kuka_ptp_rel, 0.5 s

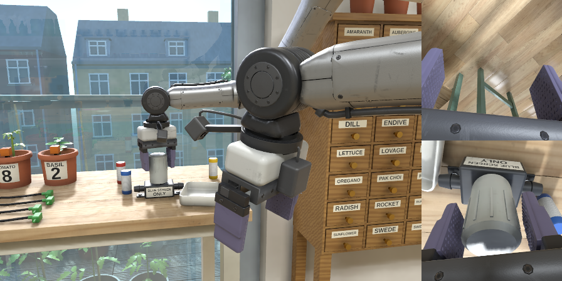R joints 3 30 13 76 28 -87 72, 390 -542 89, 0 0 -100, 100 -1 0, 60. L joints 44 19 -78 90 -129 74 -3, 445 5 152, 2 -20 -98, -94 -33 5, 94. Torso joints 629. Base. Camera 680 338 331, -45 -87 -19, -89 46 -1

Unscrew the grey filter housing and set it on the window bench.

R: PTP_REL {A1 4.58, A2 -10.86, A3 14.92, A4 0.14, A5 -15.39, A6 -4.36, A7 47.05}
